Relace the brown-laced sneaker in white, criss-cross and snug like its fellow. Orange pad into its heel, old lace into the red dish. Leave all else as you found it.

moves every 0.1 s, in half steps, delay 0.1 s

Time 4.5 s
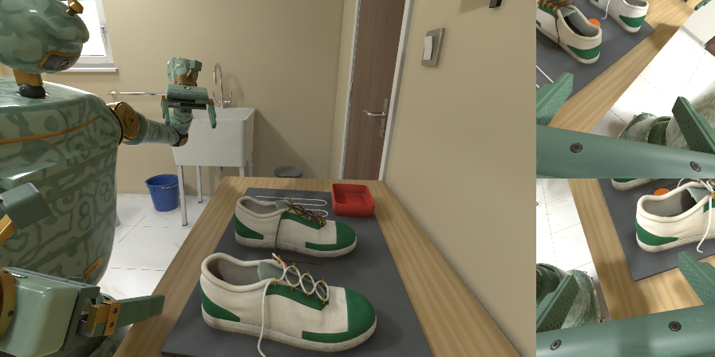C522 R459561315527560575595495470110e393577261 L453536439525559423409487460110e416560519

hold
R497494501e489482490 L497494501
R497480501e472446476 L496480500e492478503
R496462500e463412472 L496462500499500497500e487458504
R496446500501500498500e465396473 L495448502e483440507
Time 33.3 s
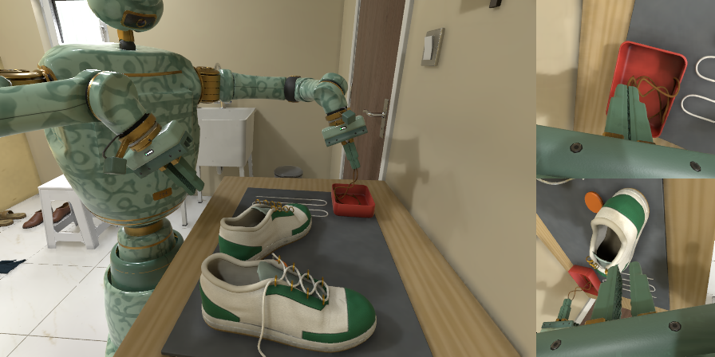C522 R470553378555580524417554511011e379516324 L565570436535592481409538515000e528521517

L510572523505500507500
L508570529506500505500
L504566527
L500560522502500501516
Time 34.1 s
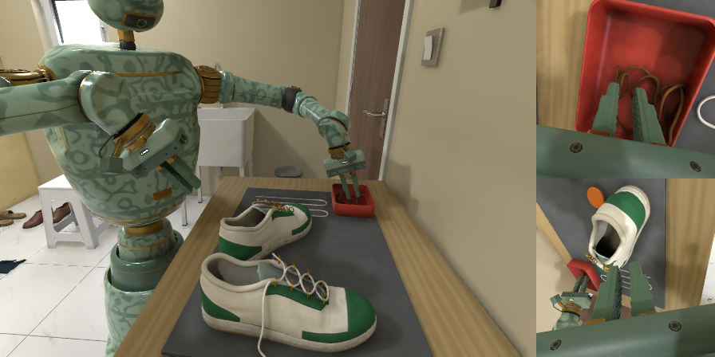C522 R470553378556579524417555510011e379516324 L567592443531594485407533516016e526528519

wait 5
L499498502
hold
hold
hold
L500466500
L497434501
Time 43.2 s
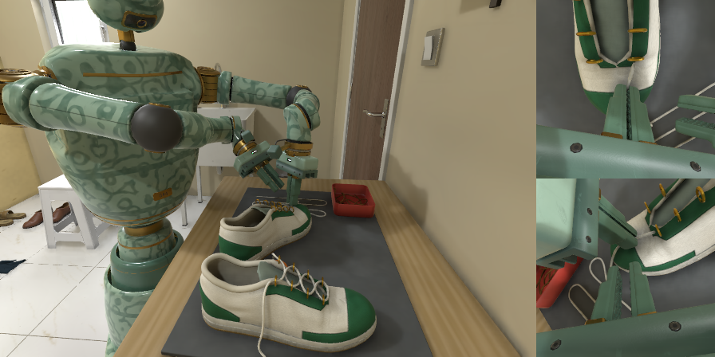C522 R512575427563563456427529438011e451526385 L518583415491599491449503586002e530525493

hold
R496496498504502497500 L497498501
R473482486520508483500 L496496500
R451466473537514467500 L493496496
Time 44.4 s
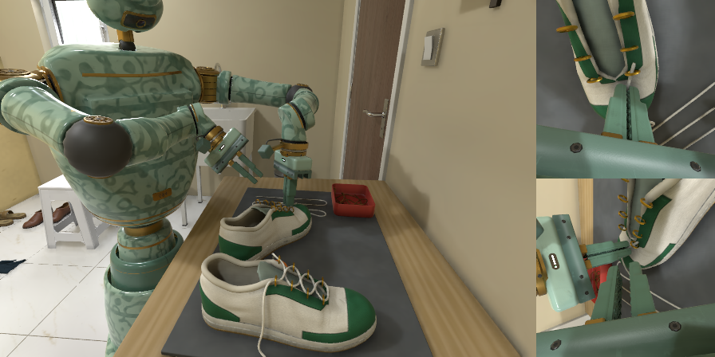C522 R499564417575563480434572479011e438527358 L515582413493599492462505592002e530524490

hold
R499498497504500500500 L498498499499502502500
R497492489523500503500 L496498495495516504500
R495486479543500509500 L493500492494528508500
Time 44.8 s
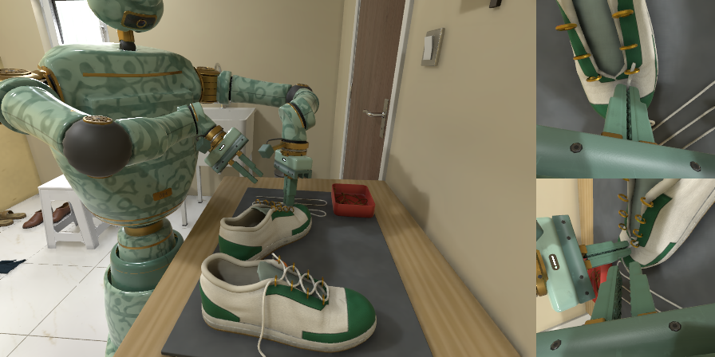C522 R499564417575564481434572480011e438527357 L515582413492599491462505592002e530524490

R497482471554498514500 L494500490489532517500
R503484472557494520500 L493500492484528526500
R513486475558490528500 L494500495482524531500
R518488478554486530500 L494500495482522531500
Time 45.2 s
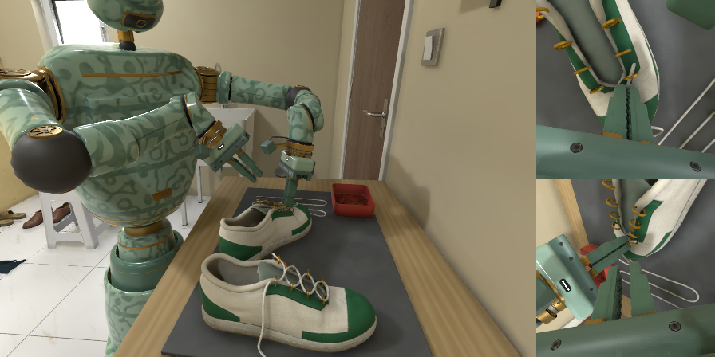C522 R500560411566574511425566506011e424529343 L514582411476596486482510598002e530527493

R514490485535490520500 L496500495489514521500
L498500499495506509500
hold
R497498501500500500500
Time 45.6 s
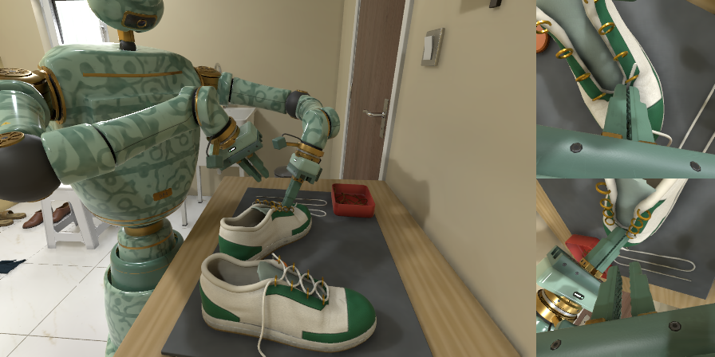C522 R502559408556577530417554514011e421530341 L513583410462591482489515598002e530529493

hold
hold
hold
hold
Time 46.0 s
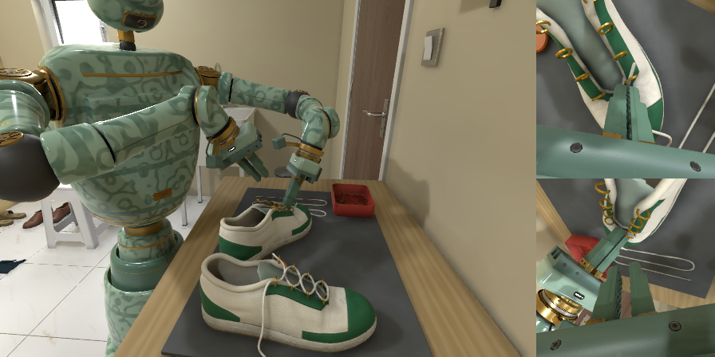C522 R502559408556577530417554514011e421530341 L513583410462591482489515598002e529529493

hold
hold
Re500492500
Re501468494
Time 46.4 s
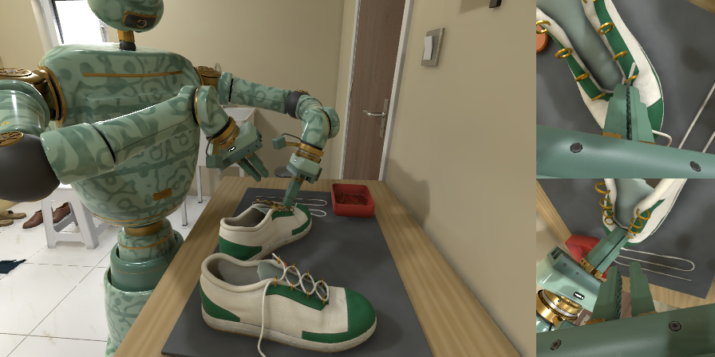C522 R502559408556577530417554514011e421529341 L513583410463591482489515598002e529529493

Re499444488
Re502434492
Re501434494
Re501446498
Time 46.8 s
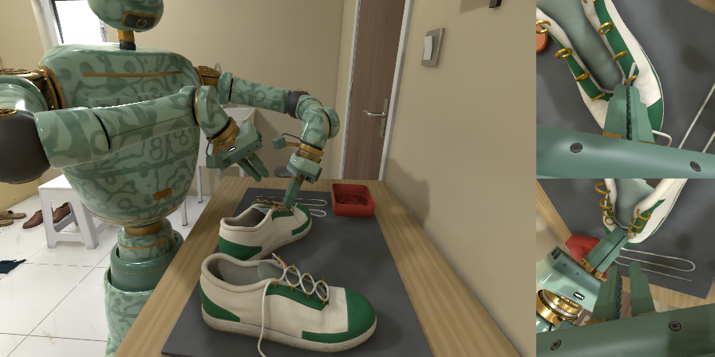C522 R502559408556577530417554514011e421517339 L513582410463591482489515598002e529529493

hold
hold
hold
hold
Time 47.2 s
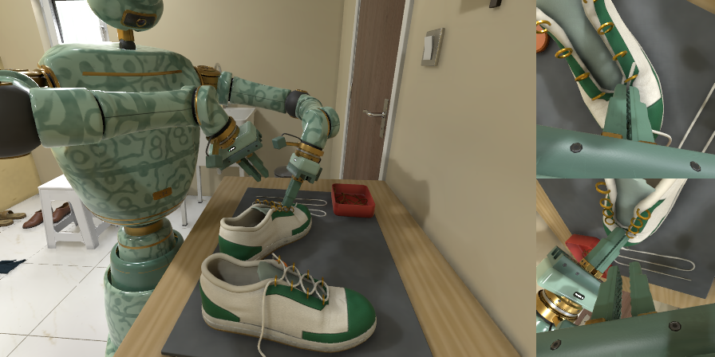C522 R502559408556577530417554514011e421513339 L513583410463591482489515598002e529528493

R503512504499506493500
R507522508500510487500
R510528512501512485500
R511526510499512484500
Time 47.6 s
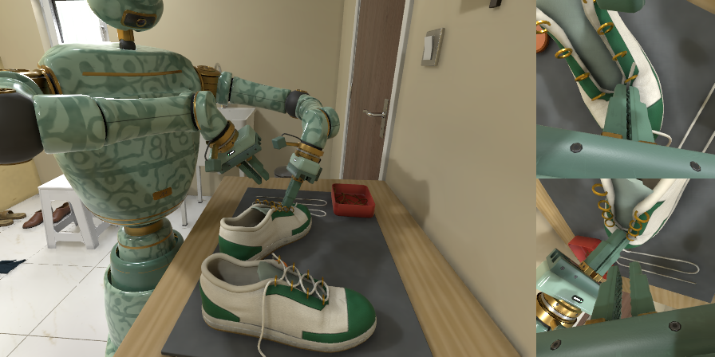C522 R503561409560575528420558516011e421516339 L513583410463591482489515598002e529528493

R509528509499514484500
R509526509499514484500
R508526511499512484500
R509526509499512484500
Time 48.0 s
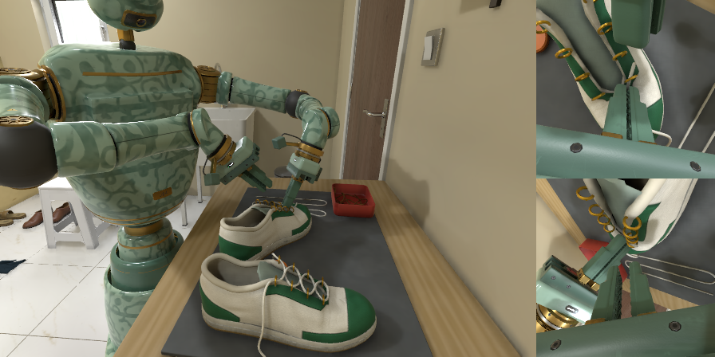C522 R505567411570568522429566523011e422526341 L513583410463591482489515598002e529528493

R509526509499512484500
R512526506499512484500
R514526503499512484500
R514524503501512485500
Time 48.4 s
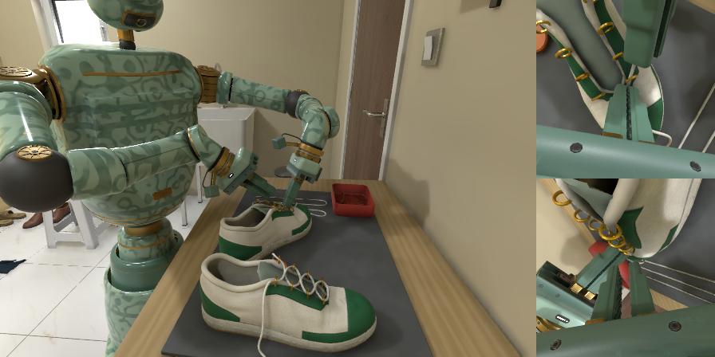C522 R508574412580558514440575529011e422539345 L513583410463591482489515598002e529528493

R508514502
hold
hold
hold
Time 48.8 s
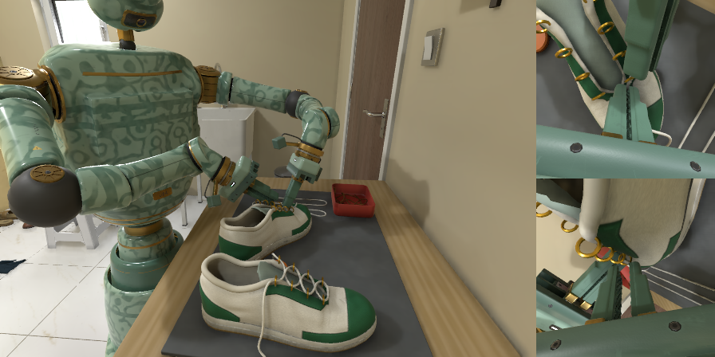C522 R510576413583554511445577532011e422543347 L513583410463591482489515598002e529528493

hold
hold
R503502495504506497500
R505504491509510496489
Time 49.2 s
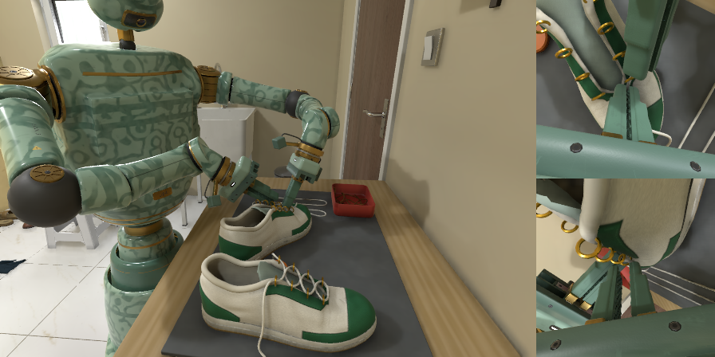C522 R510576412583554511446577532011e421544347 L513583410463591482489515598002e529528493

R504504493508508497500
hold
hold
hold
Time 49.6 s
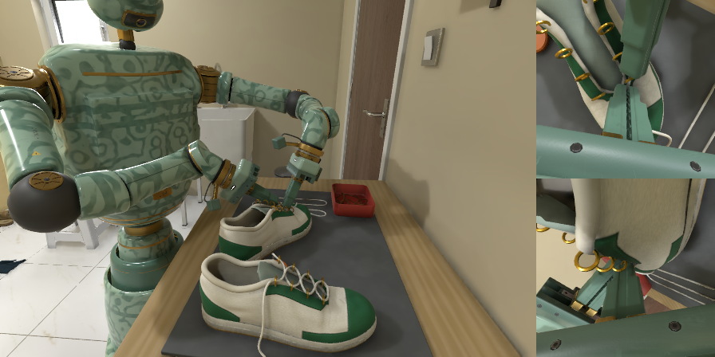C522 R510577411585552510448577538000e420546347 L513583410463591482489515598002e529528493

hold
hold
R499496502
hold
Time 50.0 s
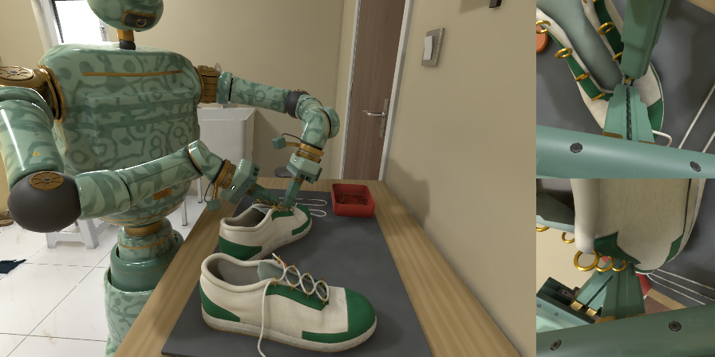C522 R510577411585552510448577538000e421546347 L513583410463591482489515598002e529528493

R499498502
hold
hold
hold
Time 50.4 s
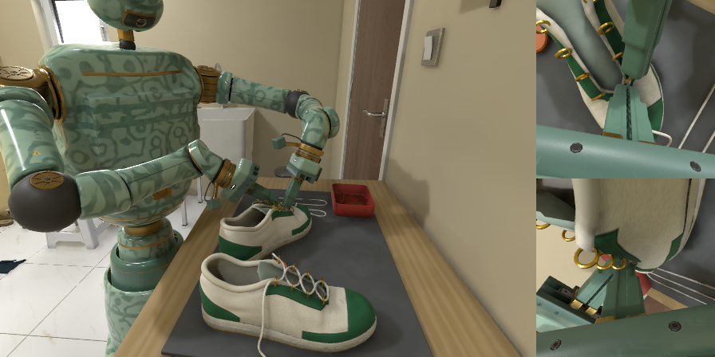C522 R510577411585552510448577538000e421546347 L513583410463591482489515598002e529528493

hold
hold
R491494500
R487490500500500500510
